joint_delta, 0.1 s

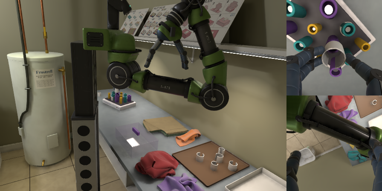R joints 29 79 128 20 115 -14, 233 -342 1480, 0 0 -100, 100 0 0, 126, tips 0 -75 146, 12 74 147, -12 74 147. L joints 85 48 56 -40 -95 -107, 71 883 1019, -1 0 -100, -97 26 0, 37, tips 0 27 145, 12 -26 146, -12 -27 146. Torso joints 674. Base. Camera 37 -1031 1590, 15 94 -32, 99 -15 5

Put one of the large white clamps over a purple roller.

L500494508505501502485t500489497i500509498m500510497 B500500500
